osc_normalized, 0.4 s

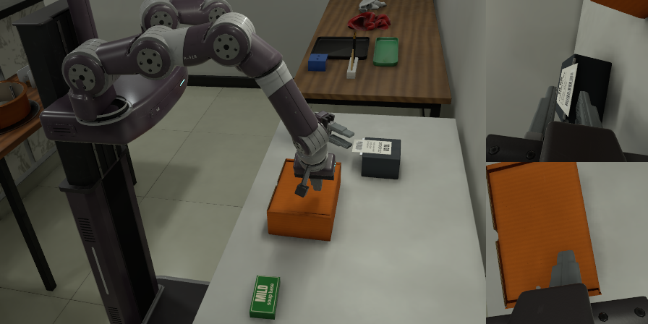R 538 -51 935, 2 47 -88, 100 -2 1, 0. L 594 271 885, 87 -47 -13, -15 0 -99, 29. Base. Camera 661 -1075 1666, -25 81 -53, 97 25 -8

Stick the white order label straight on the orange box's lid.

[0.001, -0.004, 0.000, 0.000, 0.000, 0.000, 1.00, 0.130, -0.070, -0.032, 0.003, -0.012, -0.001, 0.38, 0.000, 0.000, 0.000]
